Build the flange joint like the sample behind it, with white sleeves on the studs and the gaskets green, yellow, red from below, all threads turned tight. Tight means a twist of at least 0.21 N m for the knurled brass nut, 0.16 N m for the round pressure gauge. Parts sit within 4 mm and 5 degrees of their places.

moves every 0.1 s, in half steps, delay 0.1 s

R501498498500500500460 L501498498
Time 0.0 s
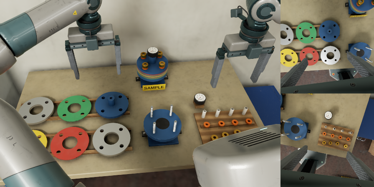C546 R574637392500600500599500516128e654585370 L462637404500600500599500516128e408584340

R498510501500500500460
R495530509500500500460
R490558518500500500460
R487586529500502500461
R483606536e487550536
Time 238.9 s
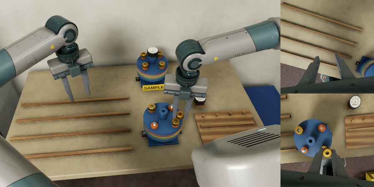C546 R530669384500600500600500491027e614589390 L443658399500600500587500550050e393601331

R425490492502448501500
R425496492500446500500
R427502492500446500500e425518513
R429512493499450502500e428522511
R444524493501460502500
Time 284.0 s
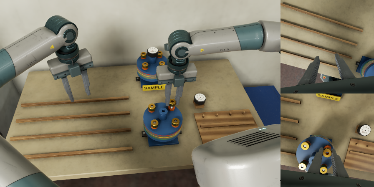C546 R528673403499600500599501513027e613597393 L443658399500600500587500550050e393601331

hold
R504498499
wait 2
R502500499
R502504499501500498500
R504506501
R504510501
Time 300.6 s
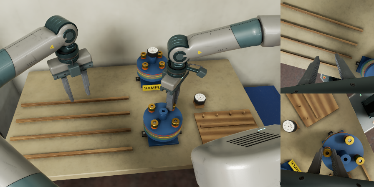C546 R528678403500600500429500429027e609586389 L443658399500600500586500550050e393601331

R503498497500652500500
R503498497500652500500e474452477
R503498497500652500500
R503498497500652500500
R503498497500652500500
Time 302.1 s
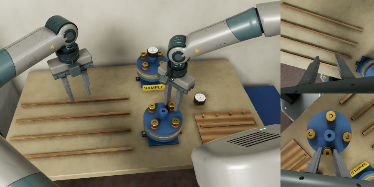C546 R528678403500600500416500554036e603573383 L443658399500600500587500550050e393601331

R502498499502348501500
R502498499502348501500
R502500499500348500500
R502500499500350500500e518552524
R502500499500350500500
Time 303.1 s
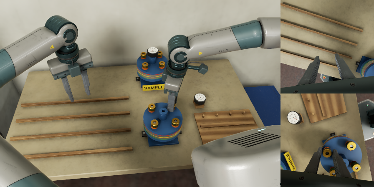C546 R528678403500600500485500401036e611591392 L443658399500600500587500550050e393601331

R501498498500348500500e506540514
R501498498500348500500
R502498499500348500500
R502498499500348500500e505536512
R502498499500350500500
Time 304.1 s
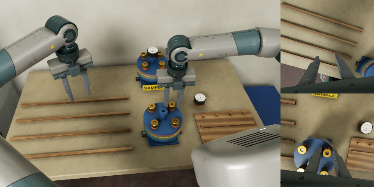C546 R528678403500600500597500526036e613604396 L443658399500600500587500550050e393601331

R503498497502348501500e498530508
R502498499501352498500
R503498497501370498500
R502498499500394500479
R502498499500428500500
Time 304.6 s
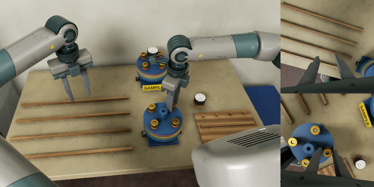C546 R528678403500600500539500592031e613609397 L443658399500600500587500550050e393601331

R502498499500456500500
hold
hold
hold
hold
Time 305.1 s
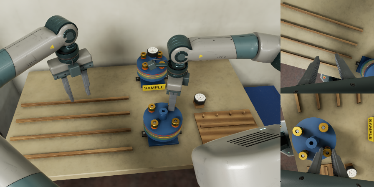C546 R528678403500600500520500598027e613611397 L443658399500600500587500550050e393601331

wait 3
R502500499500544500500e499488498
R502500499500590500500
R502500499500628500500
R502500499500644500500
R502500499500648500500e497476495
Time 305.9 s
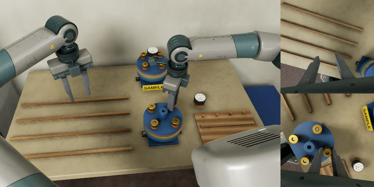C546 R528678403500600500559500580027e613608396 L443658399500600500586500550050e393601331

R502500499500652500500
R502500499500652500500
R502500499500652500500e496472493
R502500499500652500500
R502500499500652500500
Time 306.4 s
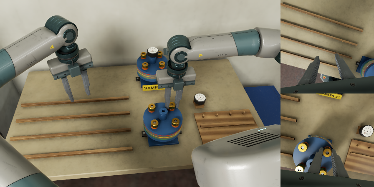C546 R528678403500600500600500495027e612602395 L443658399500600500587500550050e393601331

R502500499500654500500
R502500499500654500500e492468491
R502500499500654500500
R504500499500652500500
R504500499500652500500
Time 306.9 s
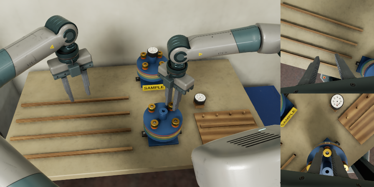C546 R528678403500600500549500413027e611596393 L443658399500600500587500550050e393601331

R504500499500652500500e490462486
R504500499500652500500
R505500497500654500500
R505500497500654500500
R505500497500654500500
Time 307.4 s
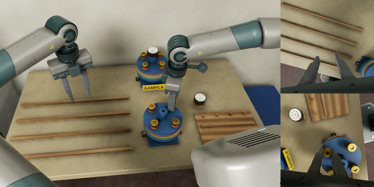C546 R528678403500600500454500411027e610588390 L443658399500600500586500550050e393601331

R503500497500652500500e481458481
R503500497500652500500
R503500497500652500500
R503500497500652500500
R503500497500652500500e470452476
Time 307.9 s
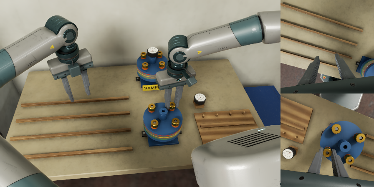C546 R528678403500600500400500491027e606580386 L443658399500600500587500550050e393601331

R503500497500652500500
R503500497500652500500
R503500497500650500500
R503500497500632500500
R503500497500598500510
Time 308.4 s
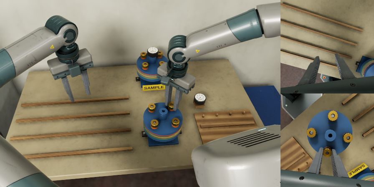C546 R528678403500600500438500578027e600570381 L443658399500600500587500550050e393601331

R503500497500524500509
R502500499500450500500
R502498499500392500500
R502498501500364500500e530550532
R502498499500354500500
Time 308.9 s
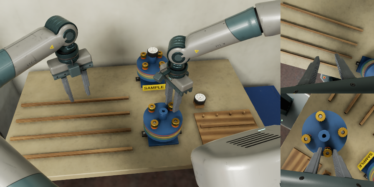C546 R528678403500600500434500576036e602573383 L443658399500600500587500550050e393601331

R501498498500350500500
R501498498500350500500
R502498499500348500500
R502498499502348501500e521550525
R504498499500348500500
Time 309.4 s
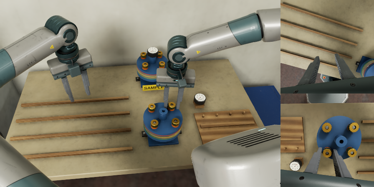C546 R528678403500600500401500487036e607583388 L443658399500600500586500550050e393601331

R502498499500348500500
R502498499500350500500e515548519
R502500499500350500500
R502500499500350500500
R502498499500348500500e510542516
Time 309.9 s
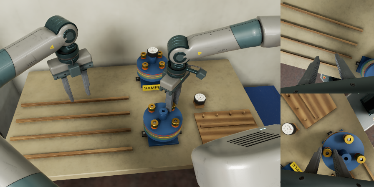C546 R528678403500600500456500410036e610591391 L443658399500600500586500550050e393601331

R502498499500348500500
R502498499500348500500
R502500499500348500500e507536512
R501498498500348500500
R502500499500348500500
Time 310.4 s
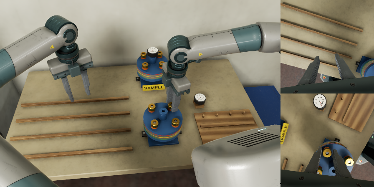C546 R528678403500600500552500414036e612598394 L443658399500600500587500550050e393601331

R501498496500348500500
R503500497500348500500e501536511
R502498499500348500500
R502498499501348498500
R502498499501348498500
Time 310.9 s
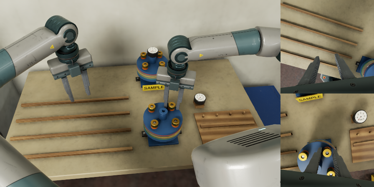C546 R528678403500600500600500497036e613604396 L443658399500600500587500550050e393601331

R502498499500348500500e498528508
R501500498500348500500
R502498499500352500500
R503500497500370500500
R502498499500396500479
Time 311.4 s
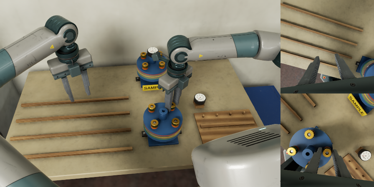C546 R528678403500600500558500582036e613609397 L443658399500600500587500550050e393601331

R502498499500428500500
R502498499502456501500
hold
hold
hold
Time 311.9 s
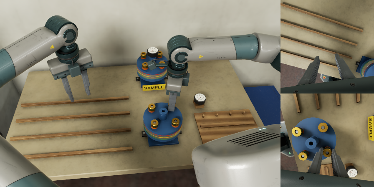C546 R528678403500600500521500598027e613611397 L443658399500600500587500550050e393601331

hold
hold
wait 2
R501498498500546500500e499488498
R501498498500590500500
R501498498500630500500
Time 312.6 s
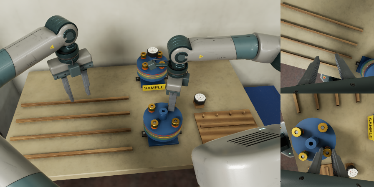C546 R528678403500600500536500593026e613610397 L443658399500600500586500550050e393601331

R502498499500646500500e497476495
R502498499500652500500
R502498499500654500500
R502498499500654500500e498472493
R502498499500654500500
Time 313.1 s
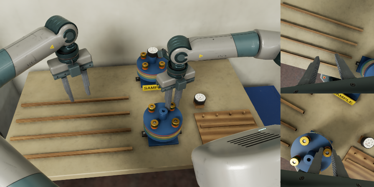C546 R528678403500600500597500523026e613605396 L443658399500600500586500550050e393601331

R502498499500654500500
R502498499500654500500e494470492
R502498499500656500500
R502498499500656500500
R504498499500656500500e490468491
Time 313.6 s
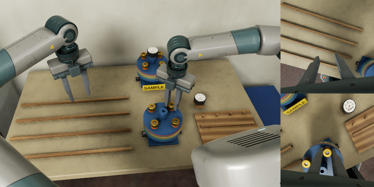C546 R528678403500600500571500430026e612599394 L443658399500600500586500550050e393601331

R504498499500654500500
R504498499500654500500
R504498499500654500500e489464488
R504498499500656500500
R505498497500652500500
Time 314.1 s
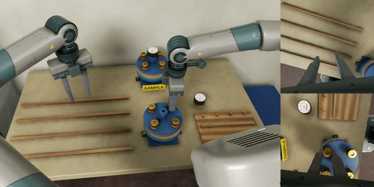C546 R528678403500600500478500402026e610592392 L443658399500600500586500550050e393601331

R505498497500638500500
R505498497500618500500e487470488
R505498497500604500500
R503498497500596500500
R503498497500592500500
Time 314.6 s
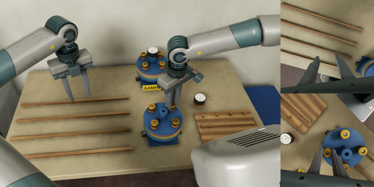C546 R528679403500600500415500448026e608586389 L443658399500600500587500550050e393601331

R503498497500592500500
R503498497500590500500e487474488
R503498497500590500500
R503498497500592500500
R503498497500590500500
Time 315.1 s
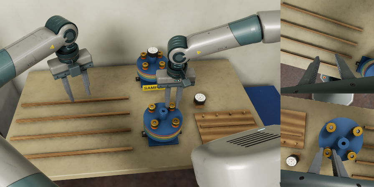C546 R528679403500600500400500504027e606581387 L443658399500600500587500550050e393601331

R503498497500576500500
R502498499500480500500
hold
hold
hold
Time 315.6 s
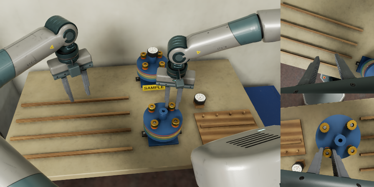C546 R528679403500600500400500510027e606581387 L443658399500600500587500550050e393601331

hold
R502498499500538500500e489488495
R502498499500584500500
R502498499500626500500
R502498499500640500500
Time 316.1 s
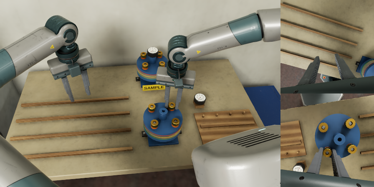C546 R528679403500600500407500537029e605578385 L443658399500600500587500550050e393601331

R502498499500608500500
R501498498500566500500
hold
hold
hold
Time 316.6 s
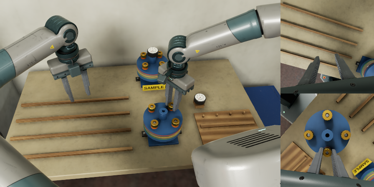C546 R528679403500600500435500576027e602573383 L443658399500600500587500550050e393601331

hold
R501498498502500501512
hold
hold
hold
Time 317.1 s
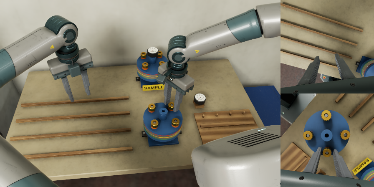C546 R528679403500600500435500576039e602573383 L443658399500600500586500550050e393601331

R504494499
R504472499500498500500
R504450499500494500500
R510438503500480500500
R515444507500466500530
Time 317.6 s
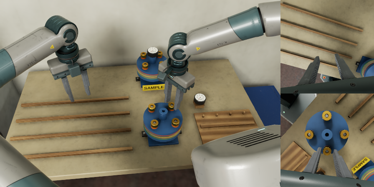C546 R528673404500600500433500574039e603571381 L443658399500600500587500550050e393601331

R520464510500456500500
R521482513500450500500
R523496513500448500500
R523500513500446500500
R523502513500446500500e521524513
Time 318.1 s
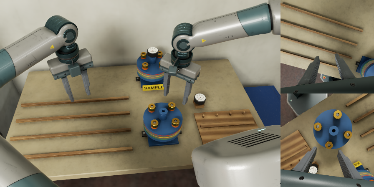C546 R532669406500600500413500550069e609574382 L443658399500600500587500550050e393601331

R521502513500446500500
R521504513500446500500
R521504513500446500500
R523506513500446500500
R523506513500446500500
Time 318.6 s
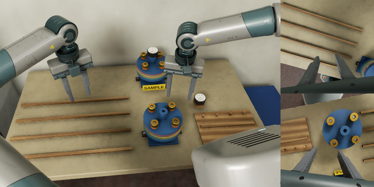C546 R536670409500600500401500516069e614578384 L443658399500600500587500550050e393601331

R523506513500446500500
R521506513500446500500
R523508513500446500500
R521508513500448500500
R523508515502448501500
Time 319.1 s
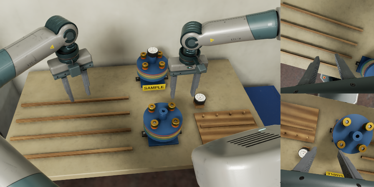C546 R539672412500600500402500480069e618583386 L443658399500600500587500550050e393601331

R523510513502448501500
R523510513502446501500e517524507
R521510513500446500500e515522507
R521510513500446500500
R521512513500446500500
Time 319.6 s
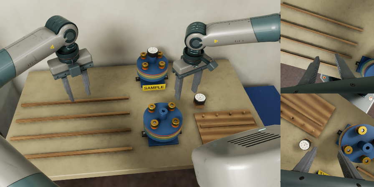C546 R543674415500600500415500448069e622588387 L443658399500600500587500550050e393601331

R521512515500446500500
R523512515500446500500
R521512515500446500500
R521514513500446500500
R521514513500446500500
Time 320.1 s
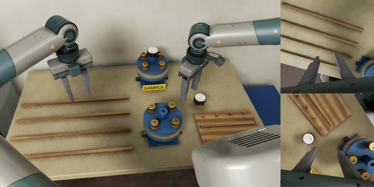C546 R547676418500600500439500421069e626593389 L443658399500600500587500550050e393601331

R523514513500446500500
R521514513500448500500
R521512513502448501500e511520504
R521514513502446501500
R521514513502446501500
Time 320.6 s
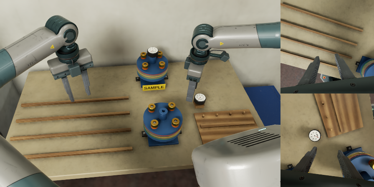C546 R551679421500600500470500405069e629597389 L443658399500600500587500550050e393601331

R521514513500446500500
R521514513500446500500
R523514513500446500500
R523514513500446500500
R523512513500448500500
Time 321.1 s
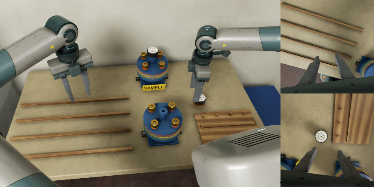C546 R555682423500600500505500400069e632602390 L443658399500600500587500550050e393601331

R521512515500446500500
R521514515500446500500e508518502
R521514515500446500500
R521514513500446500500
R521514513502448501500
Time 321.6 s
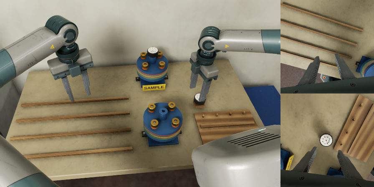C546 R558685426500600500540500408069e635605390 L443658399500600500587500550050e393601331

R521516513502446501500
R521518513500446500500
R521520513500448500500
R519520512500450500500
R518524510500456500500
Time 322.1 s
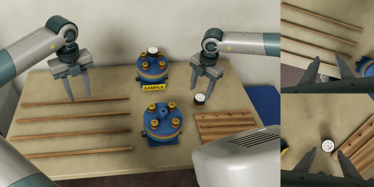C546 R562689429499600500569500427069e637609390 L443658399500600500587500550050e393601331

R514524509501466498500
R509518505502478499500
hold
hold
hold
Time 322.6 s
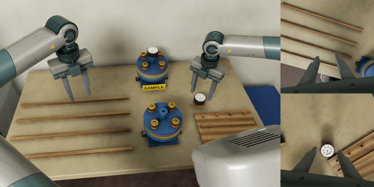C546 R564692431500600501579500439069e638612390 L443658399500600500587500550050e393601331

hold
R501512496
R501524496e494510505
R501534496e494518506
R501536498e494518506
R501528498e492514506
